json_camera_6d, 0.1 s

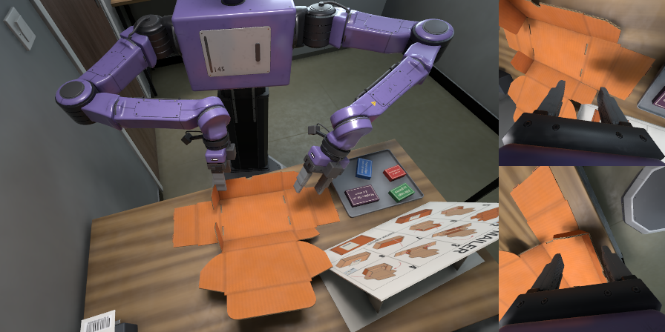R -77 34 762, 8 76 64, 9 -65 76, 70. L 165 59 702, -32 75 58, 92 10 38, 60. Base. Camera 1579, -5 -57 -82
{"right": {"position": [-0.077, 0.034, 0.762], "rotation": [-0.993, 0.004, 0.119, 0.088, -0.647, 0.757], "gripper": 0.070}, "left": {"position": [0.165, 0.059, 0.702], "rotation": [-0.225, -0.658, 0.718, 0.920, 0.099, 0.380], "gripper": 0.060}, "base": [0.000, 0.000, 0.000]}

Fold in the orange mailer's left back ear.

{"right": {"position": [-0.074, 0.035, 0.778], "rotation": [-0.990, 0.140, -0.033, -0.105, -0.544, 0.833], "gripper": 0.070}, "left": {"position": [0.163, 0.060, 0.702], "rotation": [-0.225, -0.660, 0.717, 0.922, 0.095, 0.376], "gripper": 0.060}, "base": [0.000, 0.000, 0.000]}
